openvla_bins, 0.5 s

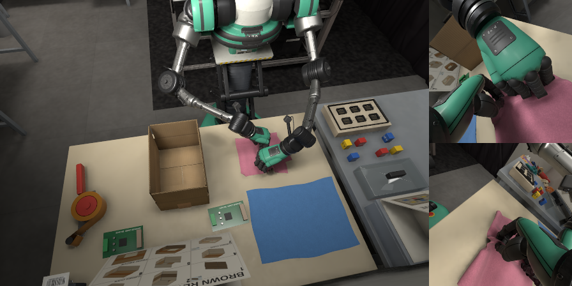R 186 1 1041, 0 52 85, 99 -15 9, 0, tips 16 44 122, 23 57 125, 4 57 125, -13 53 123, -28 54 109. L 205 82 993, 0 52 86, 99 -14 9, 0, tips 14 -48 120, 18 -60 126, 4 -57 125, -13 -52 122, -27 -54 110. Base. Camera 1711, 0 -51 -86

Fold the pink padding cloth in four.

124 118 110 128 128 128 0 128 129 128 128 128 128 128 127 128 128 128 128 128 127 128 125 119 110 130 129 128 0 128 128 128 128 128 128 128 128 128 128 128 128 128 128 128 128 128 128
